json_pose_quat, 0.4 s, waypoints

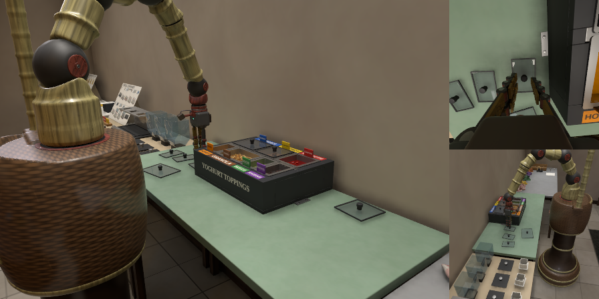R 566 261 59, 0 0 -100, -9 -100 0, 32. Base. Camera -120 -944 491, 53 80 -29, 83 -56 -3
{"arm": {"position": [0.566, 0.261, 0.059], "rotation": [0.002, 0.999, -0.047, 0.001], "gripper": 0.032}, "base": [0.000, 0.000, 0.000]}

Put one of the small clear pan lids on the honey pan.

{"arm": {"position": [0.568, 0.260, 0.033], "rotation": [-0.002, 0.999, -0.047, -0.001]}}
